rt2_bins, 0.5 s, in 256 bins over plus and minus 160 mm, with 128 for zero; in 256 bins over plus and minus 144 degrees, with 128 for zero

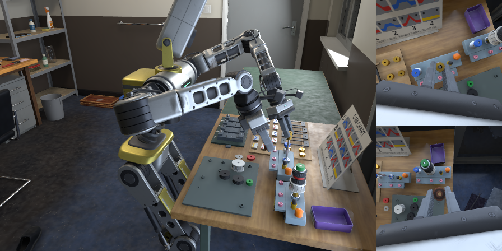R 446 -252 280, 45 12 -88, 26 -96 0, 25. L 505 44 179, 42 -22 -88, -47 -88 0, 16. Base. Camera 472 -1044 703, -29 86 -43, 95 32 -2

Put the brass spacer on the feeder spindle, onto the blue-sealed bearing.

0 128 128 128 128 128 128 225 128 128 65 128 128 128 239 128 128 128
